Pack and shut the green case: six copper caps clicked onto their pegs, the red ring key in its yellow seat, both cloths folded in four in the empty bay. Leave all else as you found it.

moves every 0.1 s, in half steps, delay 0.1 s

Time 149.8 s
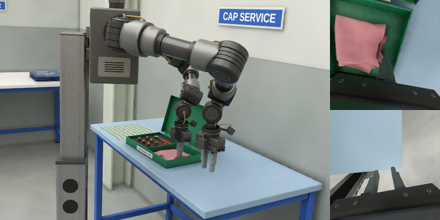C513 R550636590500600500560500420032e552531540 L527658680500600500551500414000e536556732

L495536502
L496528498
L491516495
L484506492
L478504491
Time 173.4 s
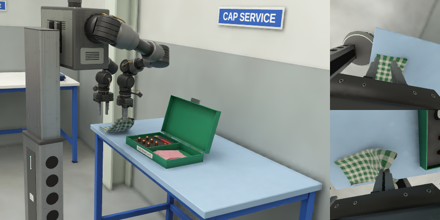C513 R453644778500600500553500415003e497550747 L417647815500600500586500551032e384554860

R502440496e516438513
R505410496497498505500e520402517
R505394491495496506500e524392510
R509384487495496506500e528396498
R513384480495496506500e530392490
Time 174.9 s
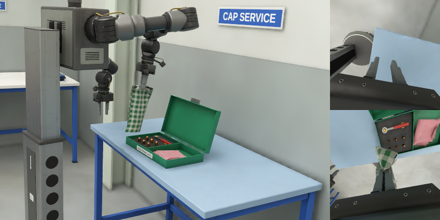C513 R479593746485598491555500416003e528503715 L417647815500600500586500551032e384554860

R577500411e532494381
R577500411e524498378
R577502411e514490381
R577502411e504480383
R576500413e498486386
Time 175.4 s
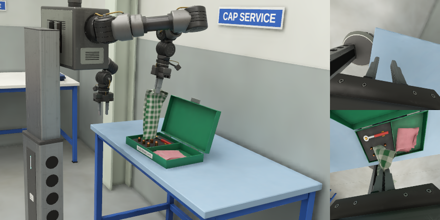C513 R498593724485598491555500416003e535502684 L417647815500600500586500551032e384554860

R571500419e494500393
R559500433e492504415
R543502452 L500500500
R523500476
hold
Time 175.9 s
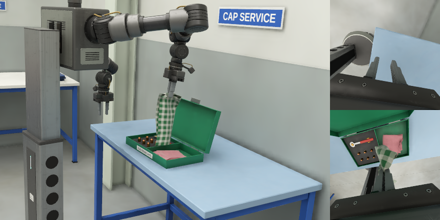C513 R513593708485598491555500416003e534501660 L417647814500600500586500551032e384554860

hold
hold
hold
hold
hold
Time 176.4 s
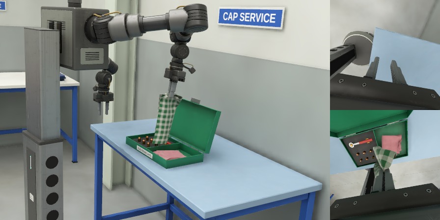C513 R513593707485598490555500416003e534501659 L417647815500600500586500551032e384554860

R501504498
R505528496502498496500
R510556489503500495500
R519572476506500492500
R529574461506500492500
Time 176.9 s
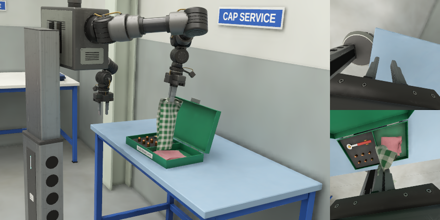C513 R515600706488599491555500417003e534504659 L417647815500600500586500551032e384554860

R537568445507500490500
R543560439507500490500
R544554435505500489500
R545550433505500489500
R545550433505500491500
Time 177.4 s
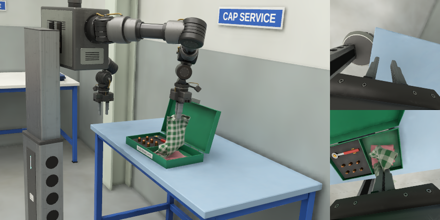C513 R524616692495600497555500417003e531515645 L417647815500600500586500551032e384554860

R545546433504500493500
R542542440503500495500e470530444
R535534448503500495500
R520520470
R508506488
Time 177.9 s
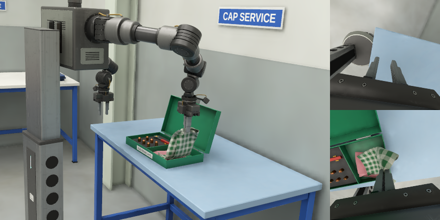C513 R534627678500600500555500417003e524522630 L417647815500600500586500551032e384554860

hold
hold
hold
hold
hold
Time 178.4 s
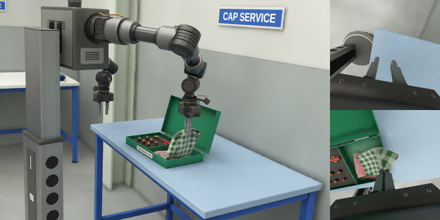C513 R535627677500600500555499417003e523523629 L417647815500600500586500551032e384554860

hold
hold
hold
hold
hold
hold
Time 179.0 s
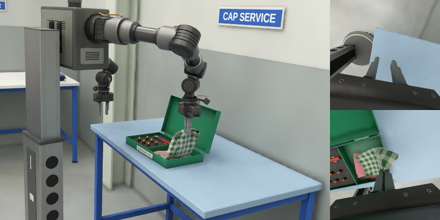C513 R535627677500600500555500417003e523522629 L417647815500600500586500551032e384554860

hold
R497522492
R493544487
R486562488
R478564500
R462558526
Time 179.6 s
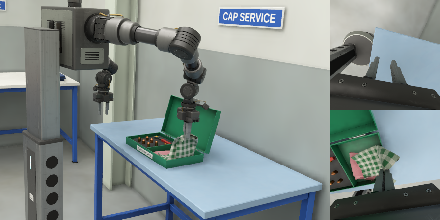C513 R534634676500600500555500417003e524525630 L417647815500600500586500551032e384554860

R448550554
R444548570
R448552570
R457556561e520544575
R466558548
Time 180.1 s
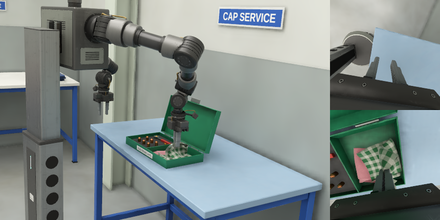C513 R522648687500600499555499417003e529535644 L417647815500600500586500551032e384554860

R476552533
R483544525502500501515
R489526517
R494510508
R497500505
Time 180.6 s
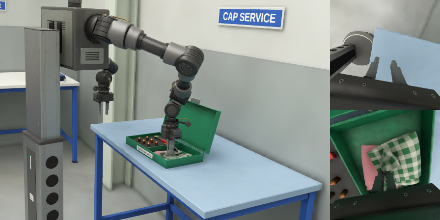C513 R517660696500600500555500417015e530544655 L417647815500600500586500551032e384554860

R496498507
R489498517
R483496525
R482484527
R486470522
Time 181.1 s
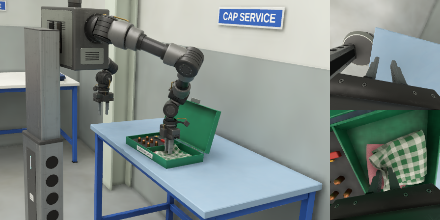C513 R514660699500600500555500417018e531545658 L417647815500600500586500551032e384554860

R491456513
R495448504500500500514
R501438503e509458496
R504430509500498500500
R510420528
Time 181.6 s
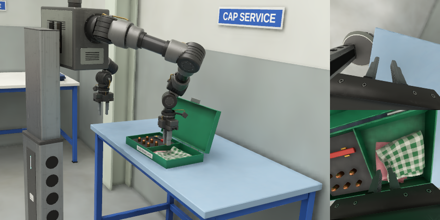C513 R512649702500600500555500417021e532539658 L417647815500600500586500551032e384554860

R516414548497496501500
R523414568497494501500
R528422577
R531426583500496500500
R531428583500496500500
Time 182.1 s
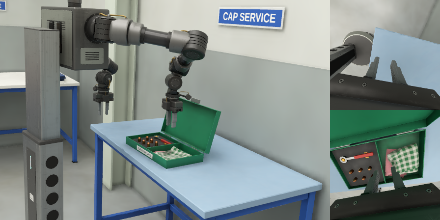C513 R517629715500600500558500419032e536527666 L417647815500600500586500551032e384554860

R531428583500494500500e506446568
R528430582
R523440568500496500500
R519454555
R511474531
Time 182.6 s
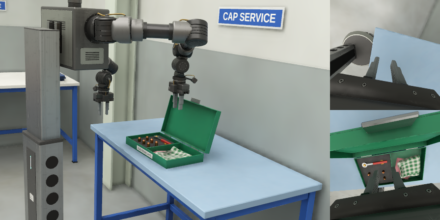C513 R524611734500600500561500421032e537515681 L417647815500600500586500551032e384554860

hold
R501500498
hold
hold
B496500496
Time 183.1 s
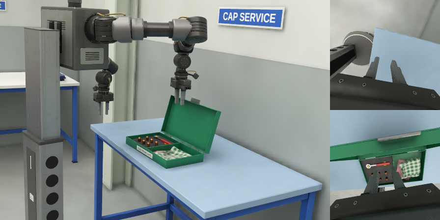C513 R526608738500600500562500421032e536513684 L417647815500600500586500551032e384554860

B484500486
B470501475
B465501470
R491494486501500498500 B471501475
B486500488
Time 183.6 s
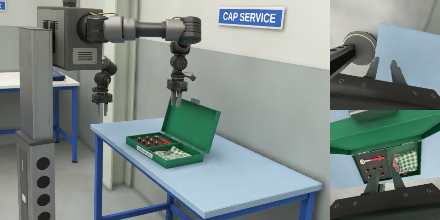C513 R519609724500600500557500418032e526513669 L415647807500600499589500546032e384554853

hold
R514508521
hold
hold
hold
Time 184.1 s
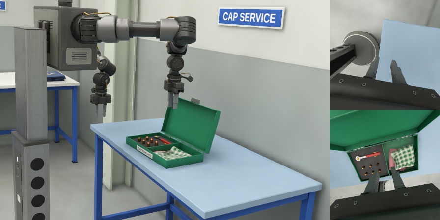C513 R517609720500600499555500416032e522513664 L415648805500600499590501544032e385554851

hold
hold
hold
hold
hold
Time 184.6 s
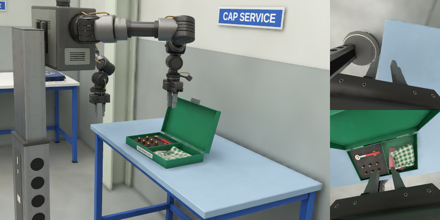C513 R516608718500600500555500416032e522513664 L414647803500600500590500544032e384554851

R511482505500500500540
R528466519500500500540
R552458543500500500540
R568462555500500500540
R576466562500500500540
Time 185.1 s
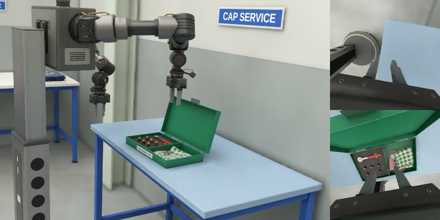C513 R521603722500600500555500416055e522510667 L414647803500600500590500544032e384554851

R575466561501500498529
R573460555
R570460547
R561470538
R549486532
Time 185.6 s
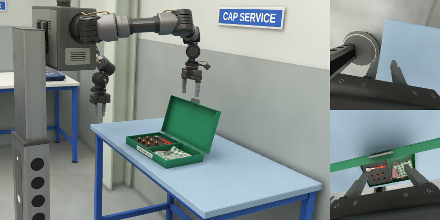C513 R540594736500600500555500417098e520506682 L414647803500600500590500544032e384554851

R528496519
hold
hold
hold
hold
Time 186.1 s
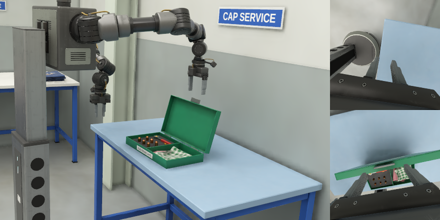C513 R547592741500600500555500417098e518505689 L414647803500600500590500544032e384554851

R500524504500502500490
R503548508
R502558505
R501550503
R500530500
